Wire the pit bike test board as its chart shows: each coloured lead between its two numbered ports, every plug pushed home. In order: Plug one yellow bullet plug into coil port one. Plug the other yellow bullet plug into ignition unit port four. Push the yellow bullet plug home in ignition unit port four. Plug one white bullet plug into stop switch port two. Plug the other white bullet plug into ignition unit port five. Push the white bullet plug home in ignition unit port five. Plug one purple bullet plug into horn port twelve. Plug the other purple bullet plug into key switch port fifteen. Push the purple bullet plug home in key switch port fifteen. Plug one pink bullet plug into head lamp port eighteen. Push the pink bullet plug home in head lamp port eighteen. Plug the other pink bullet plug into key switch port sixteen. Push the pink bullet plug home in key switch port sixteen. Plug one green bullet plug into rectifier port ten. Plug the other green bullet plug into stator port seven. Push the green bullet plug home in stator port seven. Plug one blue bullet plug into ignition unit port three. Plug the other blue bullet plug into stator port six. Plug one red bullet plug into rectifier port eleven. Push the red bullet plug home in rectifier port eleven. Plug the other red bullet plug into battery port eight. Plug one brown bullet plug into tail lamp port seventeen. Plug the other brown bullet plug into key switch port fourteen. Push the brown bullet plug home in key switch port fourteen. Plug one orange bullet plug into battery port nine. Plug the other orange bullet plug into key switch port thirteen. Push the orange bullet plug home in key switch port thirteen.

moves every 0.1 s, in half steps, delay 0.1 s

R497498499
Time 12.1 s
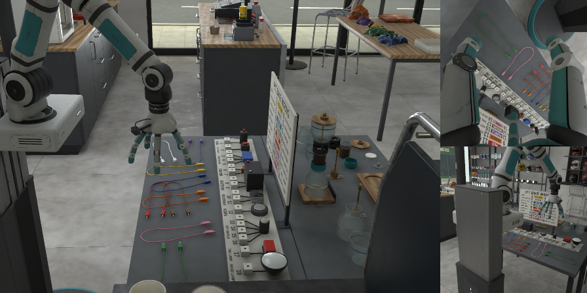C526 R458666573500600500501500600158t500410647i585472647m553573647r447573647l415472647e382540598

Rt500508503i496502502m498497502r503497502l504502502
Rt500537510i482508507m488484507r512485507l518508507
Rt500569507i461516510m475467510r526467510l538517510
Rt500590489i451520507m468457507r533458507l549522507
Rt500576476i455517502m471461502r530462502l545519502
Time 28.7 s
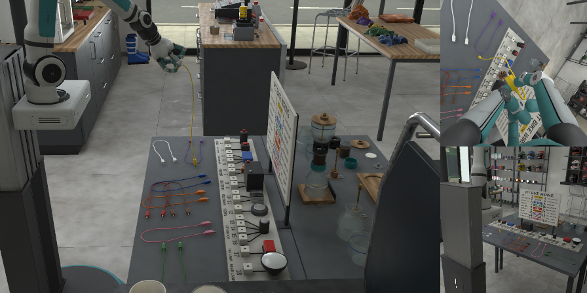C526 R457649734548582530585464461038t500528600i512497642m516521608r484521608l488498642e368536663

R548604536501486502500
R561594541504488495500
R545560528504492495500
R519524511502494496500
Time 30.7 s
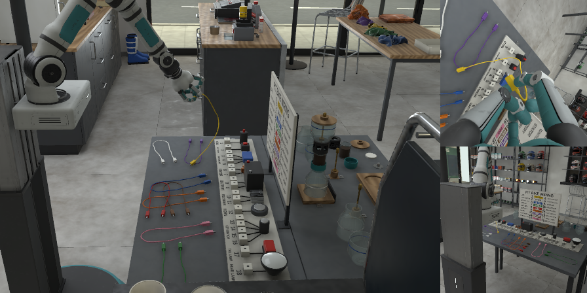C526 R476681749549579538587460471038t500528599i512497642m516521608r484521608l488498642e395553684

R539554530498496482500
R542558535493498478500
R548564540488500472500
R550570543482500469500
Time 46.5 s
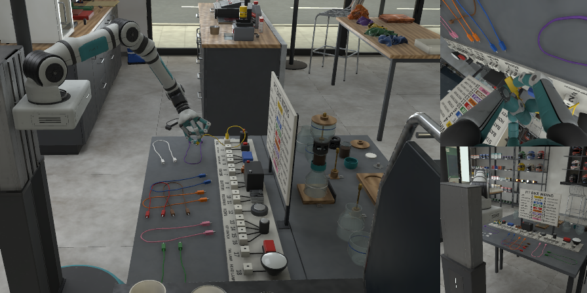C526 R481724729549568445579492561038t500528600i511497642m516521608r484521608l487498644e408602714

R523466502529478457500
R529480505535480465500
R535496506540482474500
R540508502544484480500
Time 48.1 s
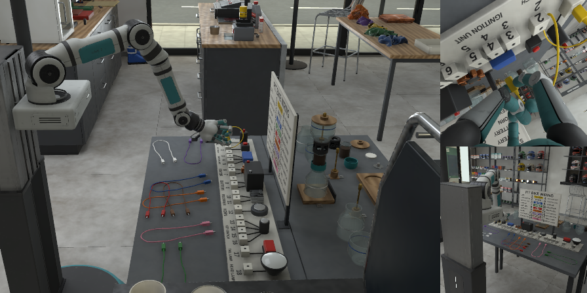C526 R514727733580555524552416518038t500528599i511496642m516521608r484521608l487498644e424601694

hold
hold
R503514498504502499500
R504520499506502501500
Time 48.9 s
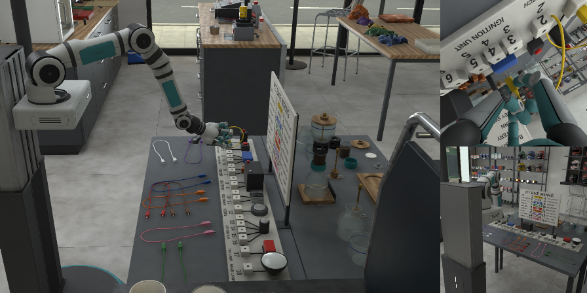C526 R515730733580554525552416515038t500528599i511496642m516521608r484521608l487498644e425604694

R499508503506520498500
R501518504509536496500
R497526502506526498500
R496528498
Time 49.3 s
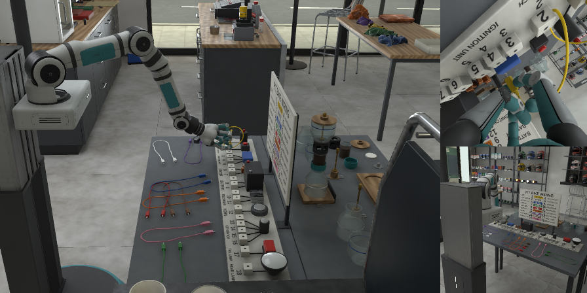C526 R515732733584552514552415503038t500528600i511496642m516521608r484521608l487498644e424608697

R498526497500502500500
R499520498
R497514499
R496512498
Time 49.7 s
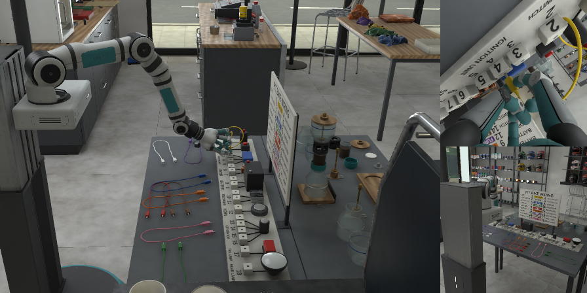C526 R515738733584552512552415502038t500528599i511497642m516521608r484521608l487499644e424614699

R496512498
R498512497
hold
hold
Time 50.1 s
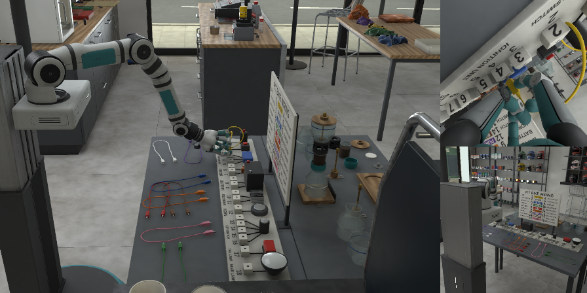C526 R515740733585552512552415502038t500528600i511500641m516521608r484521608l487502643e424616699

hold
R499508498500514500500
R499512498500528500500
R497512499501534502500
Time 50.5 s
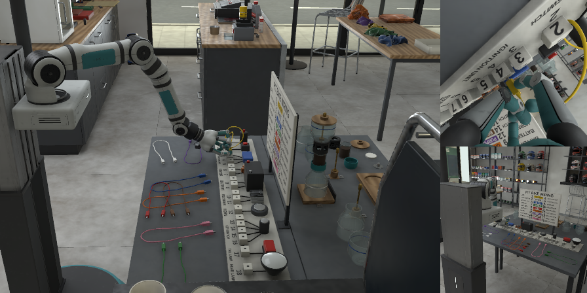C526 R515741733585552504552415497038t500528599i511500642m516521608r484521608l487502642e422619701

R498506501500534500500
R496506501500536500500
R496506501501536502500
R497506502499534503500
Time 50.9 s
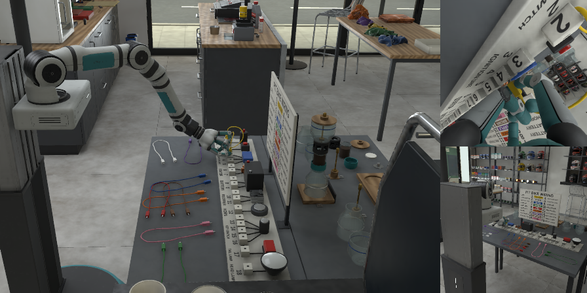C526 R515741733584552485549414484038t500528599i511500642m516521608r484521608l487502642e419623705

R496506501498530501500
R494506499500512500500
R495506496500490500500
R496504491500474500500
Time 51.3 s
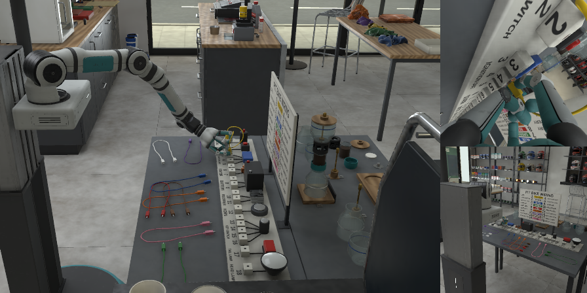C526 R515742734581552473547415478038t500528600i511501642m516521608r484521608l487503642e417630708

R498504489501466502500
R498506489499462503500
R498508489498462501500
R497508492500460500500
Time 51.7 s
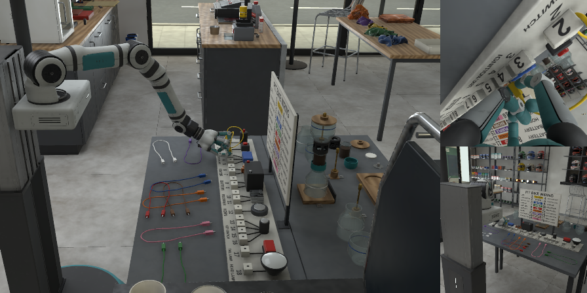C526 R515742733585552494551415491038t500528599i512501642m516521608r484521608l488503641e420623705

R497510492501464502500
R498512494
R498512497501502502500
R496506498501516502500
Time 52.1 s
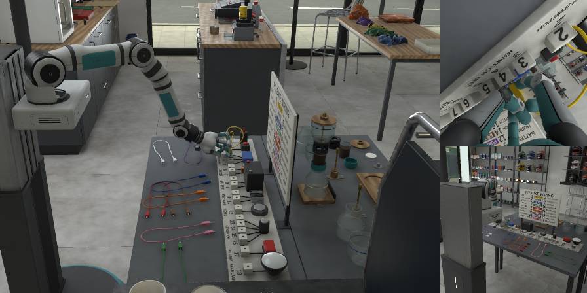C526 R516742733585551510552414500038t500528600i512502642m516521608r484521608l488504641e424619700

R496500501499522503500
R497496499498526501500
R497494499500524500500
R496496498500516500500
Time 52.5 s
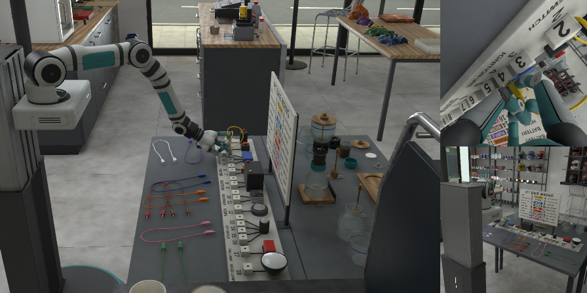C526 R515742733585552496551415492038t500528599i511500642m516521608r484521608l488503642e421621703

hold
hold
Ri506498500l494498500
Rl495497500
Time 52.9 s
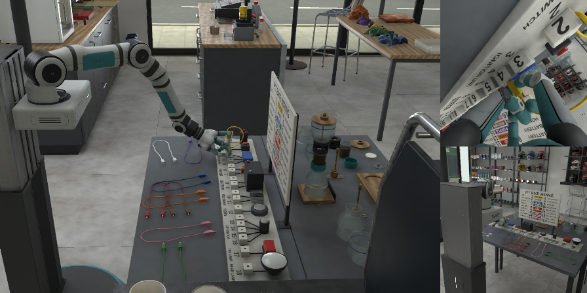C526 R515741733585552492551415489038t500528600i512499643m516521608r484521608l488501642e420622704

Ri505497500l495496500
Ri506497500l495496500
Ri503497502l496496503
Ri500499502l501498502
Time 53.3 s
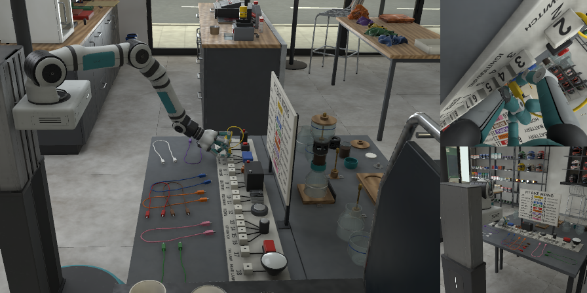C526 R515742733585552492551415489038t500528599i518496642m516521608r484521608l482497642e420622704

Ri496500501l504499501
Ri497500501l503500501
Ri499500502l501499502
hold
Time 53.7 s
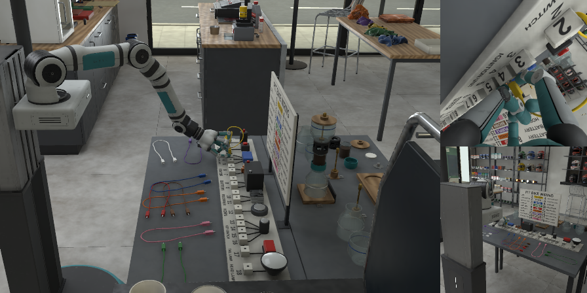C526 R515742733585552492551415489038t500528600i517495645m516521608r484521608l484495645e420622704

Ri501500502l499499502
Rl500498502
R499494498
R501472497501500502500l499497502
R501454497l497497502
R501462497l499500500
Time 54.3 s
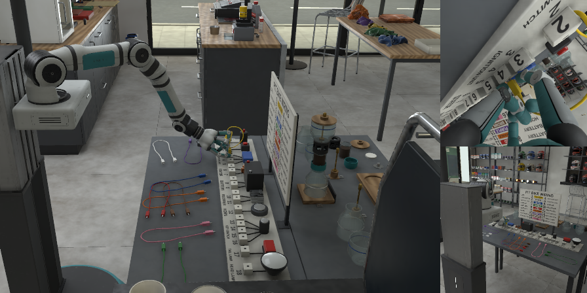C526 R515740733585552492552415489038t500528599i518495647m516521608r484521608l483494647e420619704

Rl500501499
hold
hold
Ri494502500l506503500
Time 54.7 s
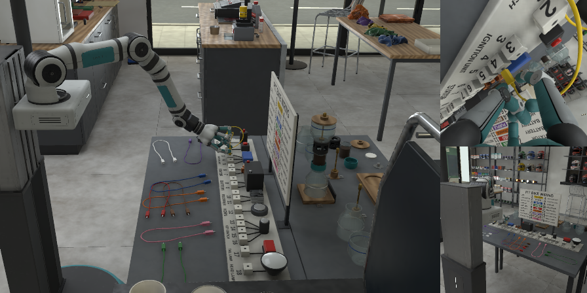C526 R515735733585553492552415489038t500528600i518495647m516521608r484521608l483494647e420615704

Ri488504493l512505493
Ri488504493l512504493
Ri488503493l512504493
Ri488501492l512502492
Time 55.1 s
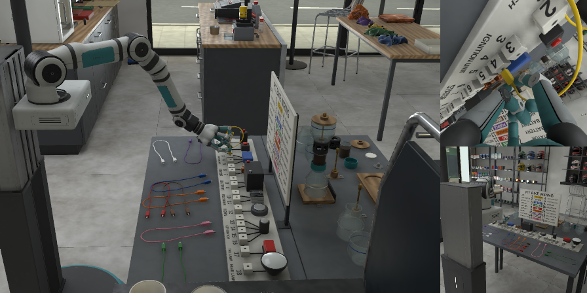C526 R515735733585553492552415489038t500528599i511498643m516521608r484521608l490498643e420615704

Ri487500492l513500492
hold
hold
hold
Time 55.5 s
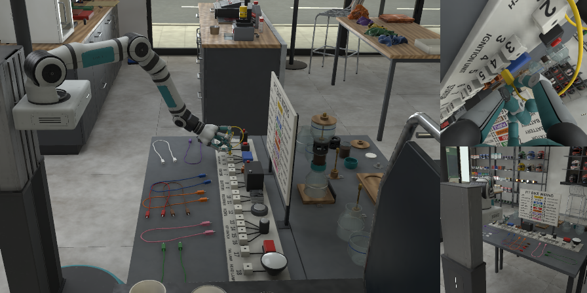C526 R515735733585553492552415489038t500528600i511499643m516521608r484521608l490499643e420615704

R496504498
R496512498500502500500
R494516499500512500500
R494518499500522500500
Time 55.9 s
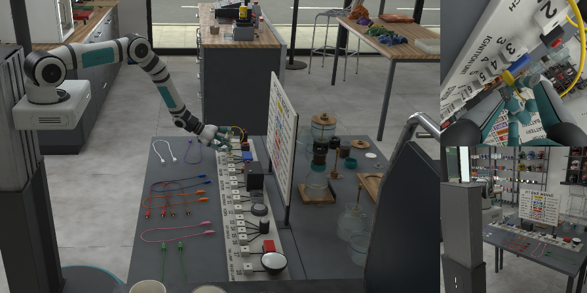C526 R515736733585552490551415488038t500528599i511501643m516521608r484521608l490502642e420616704

R493520500499520503500
R493520497499508503500
R494518492498486501500l512493494
R497518488498464501500i487493494l512491495
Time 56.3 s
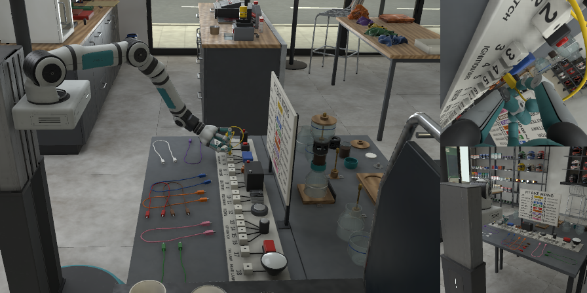C526 R515737734584552483549415484038t500528599i511505642m516521608r484521608l491506641e418621707

R496518486499462503500l511491496
R493520490501472504500
R495518496501496502500i486493493l512493494
R496516501501520502500i486493494l513494494
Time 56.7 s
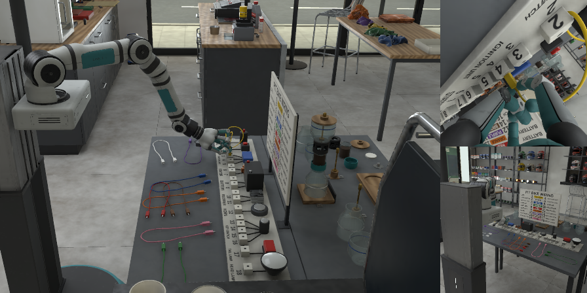C526 R515738732585552501552415495038t500528600i512506642m516521608r484521608l491505641e422617702

R496516501499522503500
hold
hold
Ri497496499l503496499
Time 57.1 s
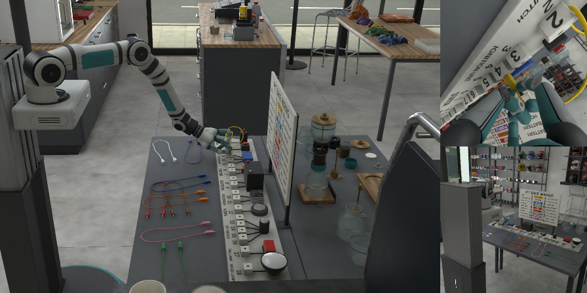C526 R515739733585552492551415489038t500528599i510507641m516521608r484521608l490507641e420620704

Ri506498500l494498500
hold
Ri505495501l495495501
R498498497i504494500l495496500
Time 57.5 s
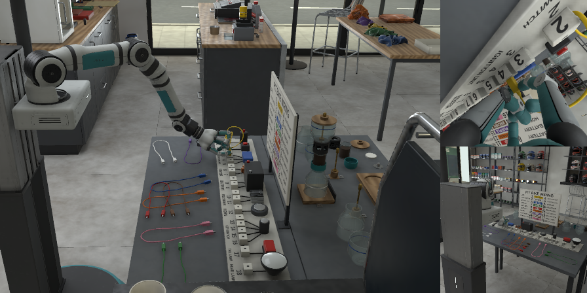C526 R515741733585553492552415489038t500528600i515506641m516521608r484521608l485506641e420620704

Ri506494502l493494502
Ri505493504l495493504
Ri501494503l500493503
Ri498496502l502495502
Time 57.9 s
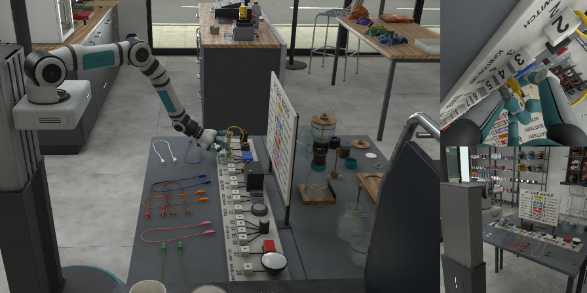C526 R515741733585553492552415489038t500528599i520498643m516521608r484521608l479499644e420620704

Ri499497502l502497502
Rl500498502
Ri500499502
R496496498
R487488499498498501500
